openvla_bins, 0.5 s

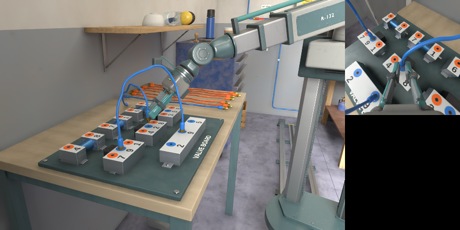R -62 -10 794, -65 76 -4, -42 -31 85, 12. Base. Camera 355, 0 -94 -34

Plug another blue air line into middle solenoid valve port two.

128 139 132 128 128 128 0 128 128 128
